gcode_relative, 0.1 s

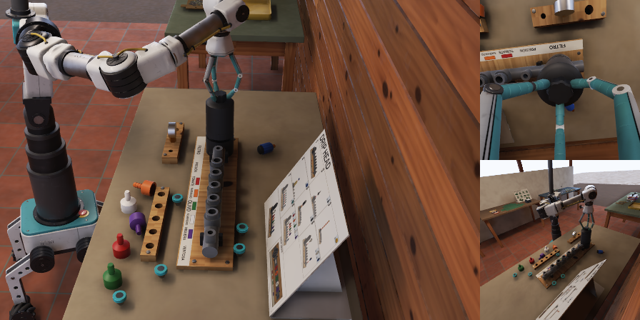R 567 -371 223, 0 0 -100, 83 56 0, 38, tips 0 -26 198, 22 13 199, -21 12 199. Base. Camera 132 -1836 1024, 27 78 -56, 95 -31 2

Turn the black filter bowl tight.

G91 G1 X0.0 Y0.0 Z0.0 A0.0 B0.0 C3.0 S37.6
M100 (thumb) 0.0 -2.3 0.1
M100 (index) 1.2 1.0 -1.0
M100 (middle) -1.1 0.1 -0.9
